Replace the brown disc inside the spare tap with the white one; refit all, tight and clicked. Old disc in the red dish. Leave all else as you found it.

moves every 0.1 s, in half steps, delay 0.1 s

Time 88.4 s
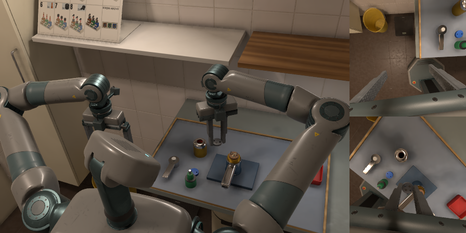C538 R516704467501600499598499521033e586643419 L428697458500600500596500471128e346646467

R422600530
R436608524
R454608516e470558540
R474600508
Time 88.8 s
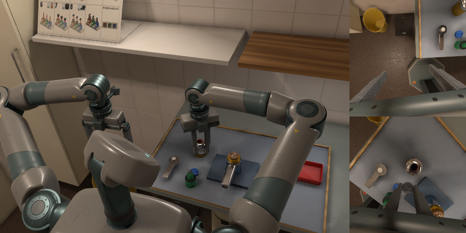C538 R505719471501600499598500521033e579650428 L428697458500600500596500471128e346646467

R490582502
R498560498
R502536498
R502518498
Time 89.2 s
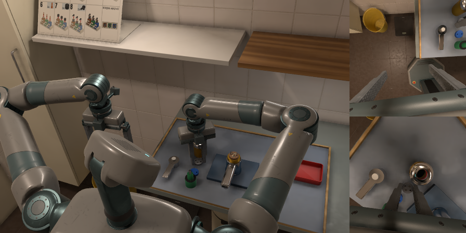C538 R503733472500600499598500521033e577658431 L428697458500600500596500471128e346646467

hold
hold
R500500498500500500513
hold
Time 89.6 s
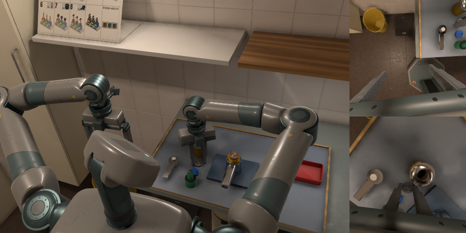C538 R503734472500600500598500521036e577659431 L428697458500600500596500471128e346646467

hold
R502498496
R502494496502500500508
R502480498
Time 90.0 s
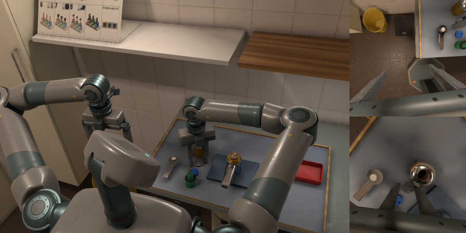C538 R503735472500600500598500521055e577659431 L428697458500600500596500471128e346646467

R502458498
R510426494
R522400488
R546388478e530438460
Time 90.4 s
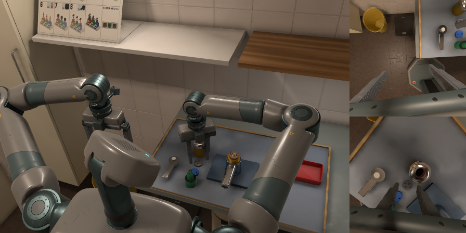C538 R504727472500600500598500521054e577656430 L428697458500600500596500471128e346646467

R566386470
R588396462
R600410456
R610440452
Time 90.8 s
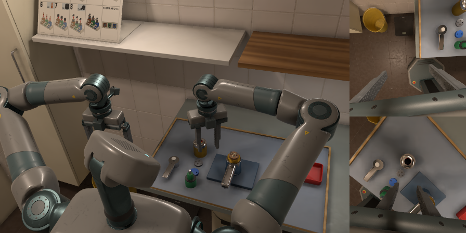C538 R515709468500600501598500521054e584646422 L428697458500600500596500471128e346646467

R612472452e574500418
R592514460
R564546472
R534556484
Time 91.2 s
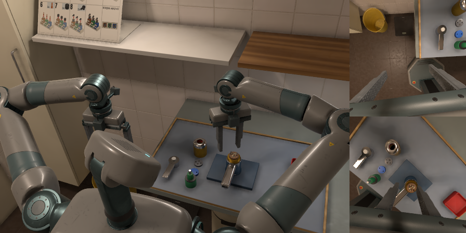C538 R533707460500600501598500521054e599647406 L428697458500600500596500471128e346646467

R516548492
R504530496
hold
hold
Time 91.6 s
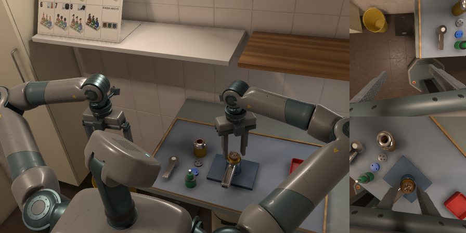C538 R535713459500600500598500521054e601651405 L428697458500600500596500471128e346646467

hold
hold
R500498498500500500460
R500498498500500500460
R500498498500500500460
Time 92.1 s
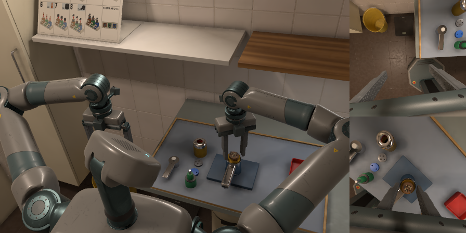C538 R535713459500600500598500521040e601651405 L428697458500600500596500471128e346646467

hold
R500488498
R500470498
R502442498500504500500
R504410496500512500500e490454492
